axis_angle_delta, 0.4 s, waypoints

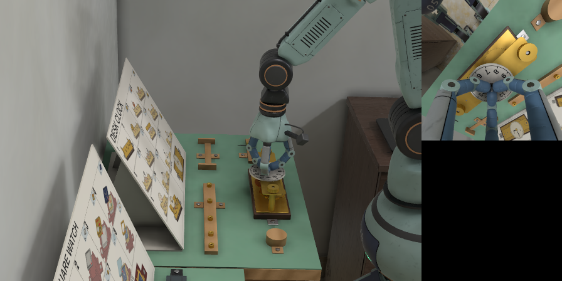R 286 -24 874, 0 0 -100, 96 26 0, 6, tips 0 -11 132, 10 5 133, -9 5 133. Base. Camera 470 1387 1687, -3 -89 -46, -100 2 4

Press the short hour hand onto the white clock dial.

position: 0.0 0.0 0.3; rotation: 0.21 0.98 -0.02 0.1; gripper: 0.8; thumb: 0.0 1.6 -1.3; index: -2.3 -1.3 -2.2; middle: 2.2 -1.3 -2.3
base: 0.0 0.0 0.0
